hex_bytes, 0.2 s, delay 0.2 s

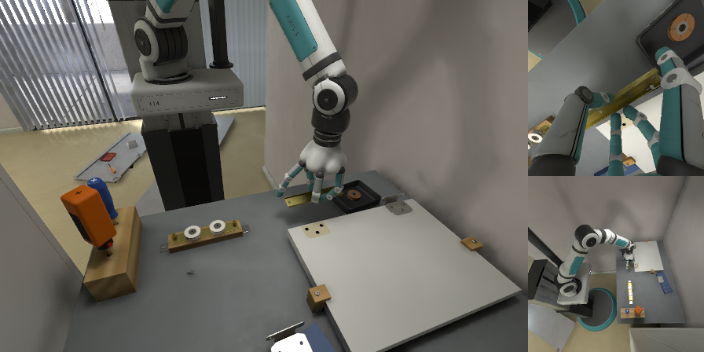R 141 409 485, -1 100 0, 34 0 -94, 24, tips 0 -20 146, 89 -29 145, 12 15 146, -12 16 146, -89 -29 145. Camera 493, 1 59 81, 100 -1 0

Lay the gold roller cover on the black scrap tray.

A0B7A484C7FB7F57EBF24800800800800800800800800800800800800800800800
